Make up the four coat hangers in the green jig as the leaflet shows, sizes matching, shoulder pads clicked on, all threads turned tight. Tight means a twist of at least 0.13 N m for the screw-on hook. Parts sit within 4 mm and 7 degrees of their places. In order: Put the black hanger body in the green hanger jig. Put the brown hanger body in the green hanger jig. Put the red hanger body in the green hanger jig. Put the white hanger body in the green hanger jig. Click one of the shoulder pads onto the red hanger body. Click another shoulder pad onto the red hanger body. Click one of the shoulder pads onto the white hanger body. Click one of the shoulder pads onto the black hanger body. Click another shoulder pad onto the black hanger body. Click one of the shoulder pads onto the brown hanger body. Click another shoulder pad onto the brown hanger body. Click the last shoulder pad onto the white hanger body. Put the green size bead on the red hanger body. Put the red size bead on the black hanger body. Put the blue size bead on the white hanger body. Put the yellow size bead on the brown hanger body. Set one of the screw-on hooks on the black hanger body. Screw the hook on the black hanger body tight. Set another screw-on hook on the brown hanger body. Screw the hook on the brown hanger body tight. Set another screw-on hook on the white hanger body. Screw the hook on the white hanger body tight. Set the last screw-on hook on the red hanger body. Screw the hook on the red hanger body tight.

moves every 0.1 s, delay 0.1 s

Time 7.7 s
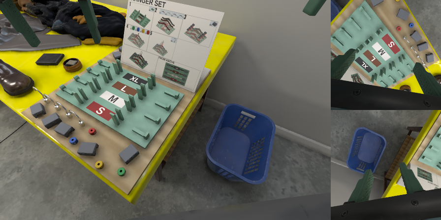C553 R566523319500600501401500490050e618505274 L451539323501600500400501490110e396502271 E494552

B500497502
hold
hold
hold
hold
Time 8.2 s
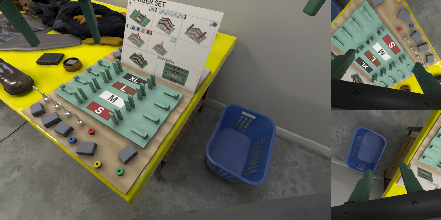C553 R566523319500600501401500490050e618505274 L451539323501600500400501490110e396502271 E494552

B501497504
B503494510
B506489518
B509485524
B511481530
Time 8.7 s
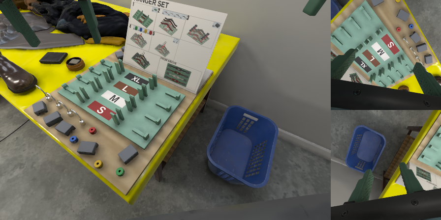C553 R566523319500600501401500490050e618505276 L451539323501600500400501490110e396502271 E494552

B513478536
B515475542
B517472547
B518470551
B520468555
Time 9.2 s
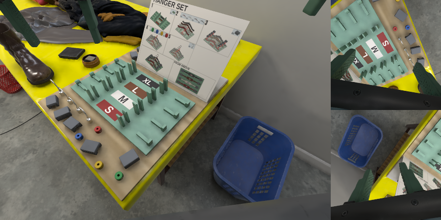C553 R566523319500600501401500490050e618505274 L451539323501600500400501490110e396502271 E494552

B521466558
B522464560
B523463562
B523463563
B523463563
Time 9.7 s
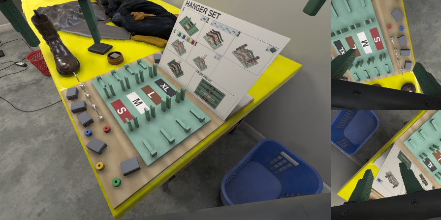C553 R566523319500600501401500490050e618505278 L451539323501600500400501490110e396502270 E494552

B523463562
B523464560
B522465558
B520467555
B518470552
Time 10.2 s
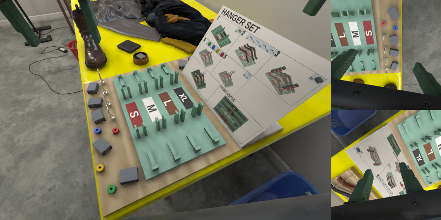C553 R566523319500600501401500490050e618505274 L451539323501600500400501490110e395502271 E494552

B517473547
B515475542
B513478537
B511481531
B508485525
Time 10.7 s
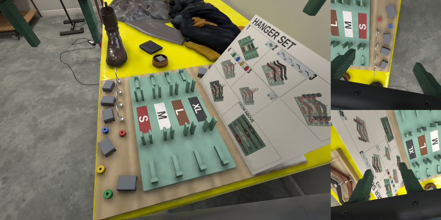C553 R566523319500600501401500490050e618505274 L451539323501600500400501490110e395502271 E494553

B506489518
B504493511
hold
hold
hold
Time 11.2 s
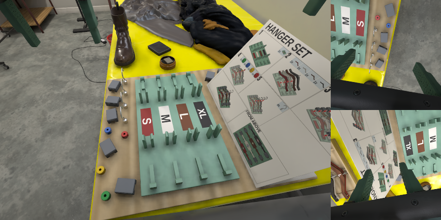C553 R566523319500600501401500490050e618505274 L451539323501600500400501490110e395502271 E494553

hold
hold
hold
R500503500 L500503500e499511505
R500510500e500510502 L500510500e498533514
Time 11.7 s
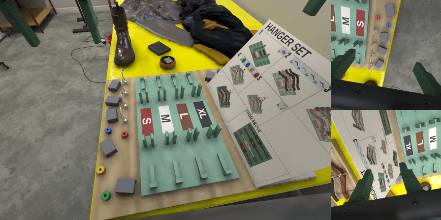C553 R566523319500600501401500490050e618505274 L451539323501600500400501490110e395504272 E494552

R500518501e500518503 L500519501e498552519
R500524502499500500500e501523503 L499525502e500558520
R500525501e502524503 L500526501e502554517
R500524500e503523502 L500524500e501541511
R500519499e502520502 L500519499e500526506
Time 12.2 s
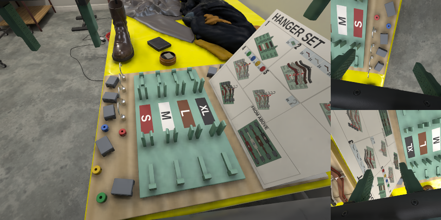C553 R566524317500600500401500490050e619505273 L451541321501600500400501490110e395518277 E494553

R500510498501500500500e500514501 L500510499e500514502
L500502499
hold
hold
hold
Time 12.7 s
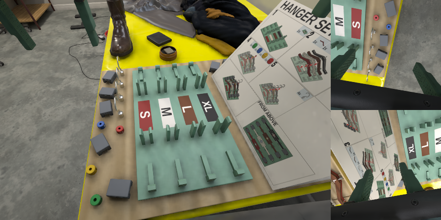C553 R566522314500600501401500490050e619505272 L451539319501600500400501490110e396518277 E494553

hold
E493500
E470499
L500500500 E439499
E413498
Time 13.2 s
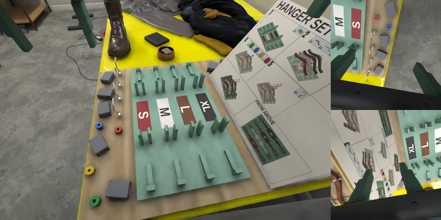C553 R563523317500600501401500486050e618505276 L448539318501600500401501487110e394518274 E492552

E404498
E419499
hold
hold
hold
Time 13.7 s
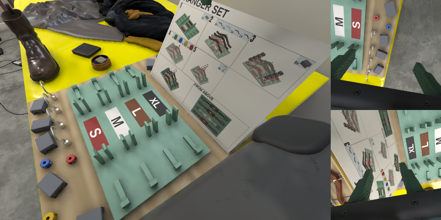C553 R521523336500600501416500446050e588505322 L416539288501600500416501446110e386518225 E467552

hold
hold
hold
hold
R502498508501506500497
R505496518502514501500
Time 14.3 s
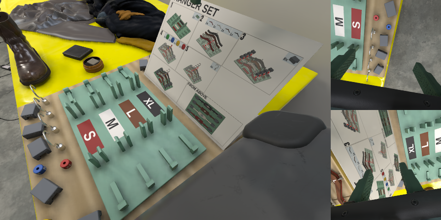C553 R520523337500600501416500445050e587505323 L416539287501600501416501445110e386518224 E466552

R508493533503525502500
R512491545505534503500e500495498
R514490552506538503500e497492498
R515489554506540503500
R515489554506541502500
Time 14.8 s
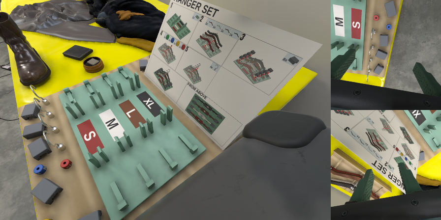C553 R526518361498599510400497505047e585503323 L416539287501600501416501445110e386519224 E466552

R516489554506542502500
R518493551507540503500
R521500546507537503500
R527513537506531503500
R532526528505526503500
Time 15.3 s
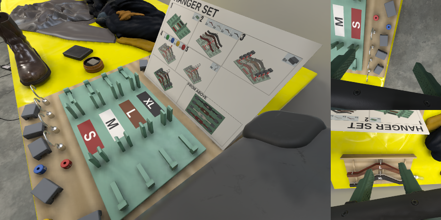C553 R535515384502598519424489564047e578501324 L416539287501600501416501445110e386519224 E466552

R537534522504523503500e528517500
R538537519504521503500
R538538517505520503500
R538538517504519503500
R537538518504519503500
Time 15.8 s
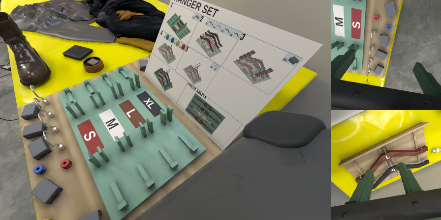C553 R555534395505597525457479588047e591510324 L416539287501600501416501445110e386519224 E466552

R537538517504520503500
R538538517504520503500
R539538517504520503500
R538538517504520504500
R538537517505520504500
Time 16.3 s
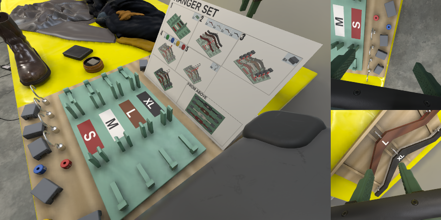C553 R575555405509595529493472596047e602521322 L416539287501600501416501445110e386519224 E466552

R538537517505520503500
R538537517504520503500
R537536516504519503500
R535534515504518503500
R527526511503514502500
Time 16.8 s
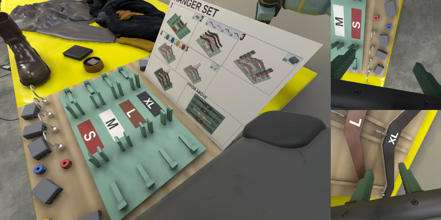C553 R596575414514594532530466589047e605530322 L416539287501600501416501445110e386519224 E466552

R516516507502509501500
R507507504
hold
R500500500500500500500
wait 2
R499505501
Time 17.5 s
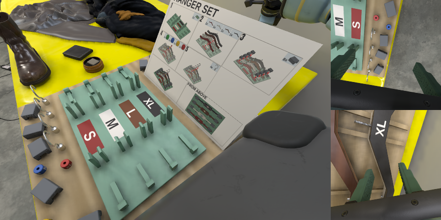C553 R602581417516593532541464584047e603532323 L416539287501600500416501445110e386519224 E466552

R497510503
R496516506
R496520507
R498521505
R500518502
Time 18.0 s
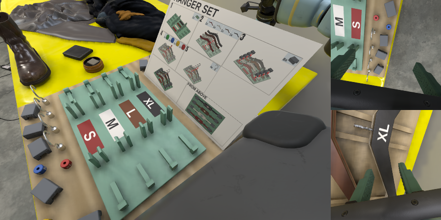C553 R600589419516593532541465584047e599536325 L416539287501600500416501445110e386519224 E466552

R501513501
R501509501
hold
hold
hold
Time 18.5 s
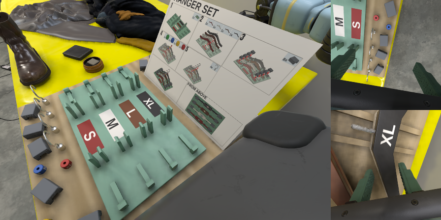C553 R601594420516593532541464584047e599537326 L416539287501600500416501445110e386519224 E466552

R500500500500501500460
R500500500500501500460
R500500500500500500460
hold
R500499500 L500499500501501500460
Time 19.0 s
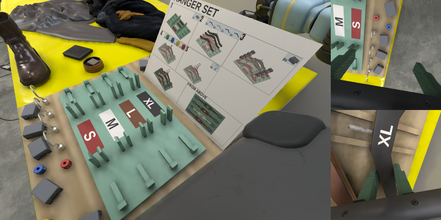C553 R601594420516593532541464584029e599537326 L416539287501600500416501445110e386519224 E466552

R499494499 L502494503503506501460e501493498
R499486498 L506487507505512501460e504482497
R497474496 L511475512509522500460e507471494
R493464493 L514466516513532501461e508470493
R485460489 L516461519516537501500e508480498
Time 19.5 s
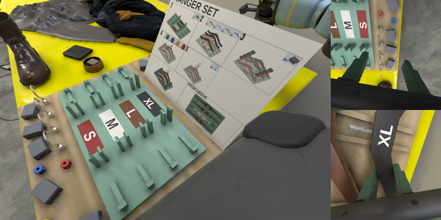C553 R600586419516593532541465584029e600535325 L419531291502599511405505468057e387512222 E466552

R478460485 L518459520517539501500e508488504
R472462482 L519459520517539501500e509491508
R468461481 L520458520517539501500e510492509
R467462480 L520459519516539502500
R466462480 L520460519517539503500
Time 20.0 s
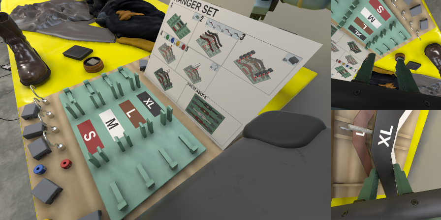C553 R586565410516593532541464584029e605528321 L429509302517592535408502540040e392504224 E466552

R466462480 L519467519519537505500
R466462480 L518476519521535508500
R465462480e490482501 L517486519524532512500
R466462480e488479501 L517494520526529515500
R466462479 L517497519528528516500
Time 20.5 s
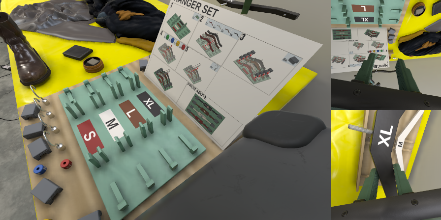C553 R568544398516593532541464584029e602521322 L439496312533579552453466581040e398504231 E466552

R467463479 L518497519528528516500
R465464479500500501500 L518497519528528515500
R464466479499500502500 L519497519528528515500
R461473476498499503500 L519498517527527515500
R458480473497499504500 L518498515525525515500
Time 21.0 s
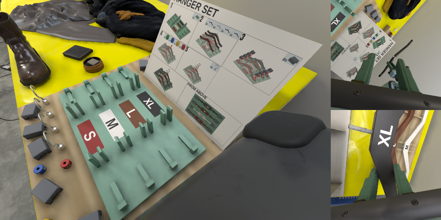C553 R547524385514594531541466585029e591509323 L450494323547555569513418556040e396516236 E466552

R455485471496498505500 L514498511519520511500
R454487470495498506500e480487501 L508498507513513507500
R454488469495498506500e479487500 L504499504507506503500
R453488469495498506500e477488500 L502500501502502501500
R453488470495497506500
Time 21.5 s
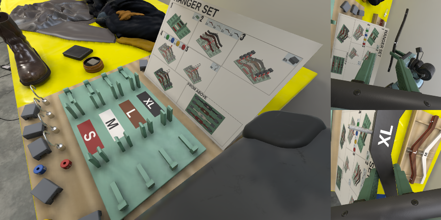C553 R525517370505597524541476588029e582503324 L454493326555546570533411532040e397521239 E466552

R453488470495497507500
R454489469495498507500
R454488469495498506500
R453487469495498506500
R453487469495498506500
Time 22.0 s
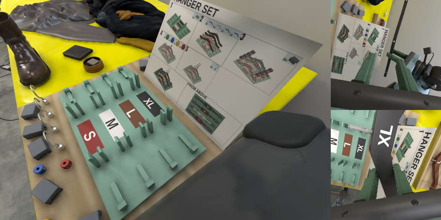C553 R500511354493599514539490592029e567498324 L454493326555546569533411533040e397521239 E466552

R454488470495497506500e470489493
R454488470495497506500
R455488471495498507500
R458489472496498506500
R469491479497499504500
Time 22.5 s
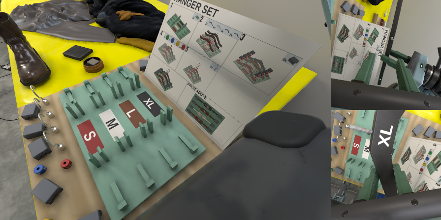C553 R475505338482598504535503594029e550493321 L454493326555546569533411533040e397521239 E466552

R480494486498499503500
R491497494
hold
hold
hold
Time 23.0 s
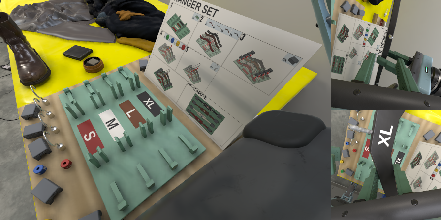C553 R468503332479598501534506594029e542492318 L454493326555546569533411533040e397521239 E466552

L499502507
L498505515
L497508524
L497510529
L500511528500500499500
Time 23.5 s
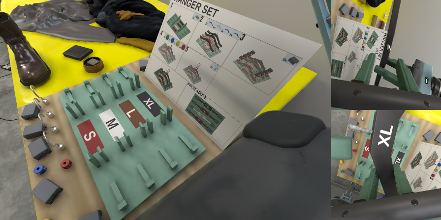C553 R468503333479598501534506594029e543492318 L453496334556546569533411533040e400522242 E466552

L503510523
L505507516501500500500
L505505510
L503503505500500500500
hold
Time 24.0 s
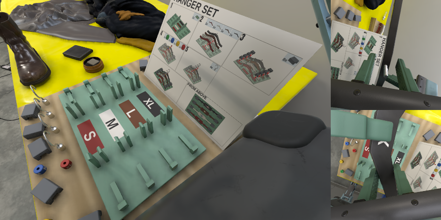C553 R468503333479598501534506594029e543492318 L455500343556545569532411532040e406523247 E466552

hold
L500500499500500500460
hold
L500500500
hold
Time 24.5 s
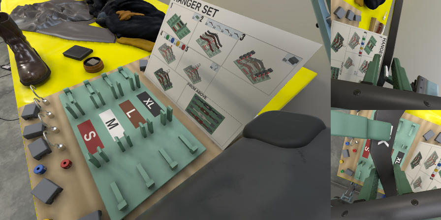C553 R468503333479598501534506594029e543492318 L455500343556545569532411532016e406523247 E466552

hold
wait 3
B500500495
B500500482
B500500465
B500500449
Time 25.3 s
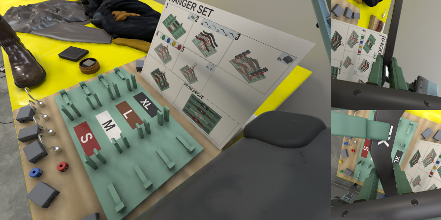C553 R468503333479598501534506594029e541492318 L455500343556545569532411532013e406523246 E466552

B500500439
B500500436
B500500440
B500500450
B500500465
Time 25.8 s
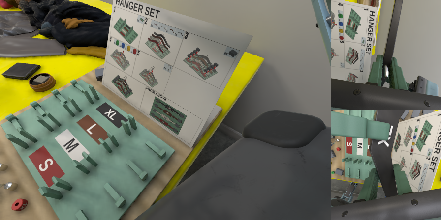C553 R468503333479598501534506594029e540492319 L455500343556545569532411532013e405523245 E466552

B500500483
hold
hold
hold
hold
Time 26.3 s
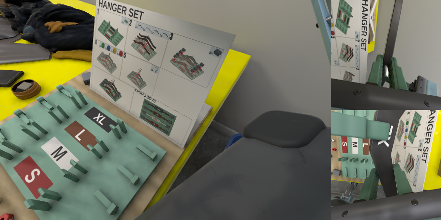C553 R468503333479598501534506594029e543492318 L455500343556545569532411532013e406523248 E466552

R500500500500500500517
R500500500
hold
hold
hold
R501494500
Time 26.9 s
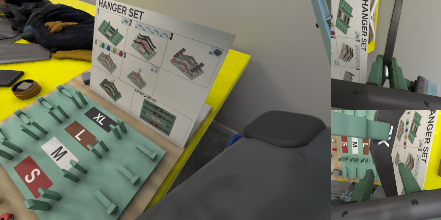C553 R468503333479598501534506594046e543492318 L455500343556546569532411532013e406523247 E466552

R503487500
R507480503 L499502498499500501500
R511478508501499499500 L499507496497499503500
R516489519503498497500 L498514493493499506500
R520506530505497495500 L497521490490498509500
